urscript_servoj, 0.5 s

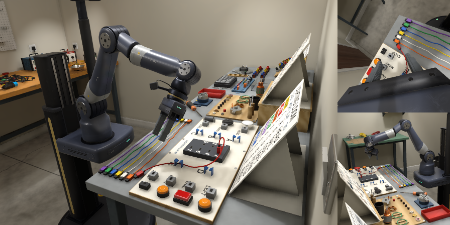R joints 6 40 63 -32 92 -47, 529 -165 144, -27 -50 -82, -73 66 -16, 66. Torso joints 440. Base. Camera 924 -781 511, -46 81 -37, 88 48 -6
servoj([0.1002, 0.6986, 1.1007, -0.5573, 1.5994, -0.8274])
rq_move(102)
set_torso([0.440])
set_base([0.000, 0.000, 0.0000])

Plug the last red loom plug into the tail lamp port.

servoj([0.0706, 0.7823, 1.2156, -0.7847, 1.6050, -0.9242])
set_base([0.000, 0.000, -0.0001])
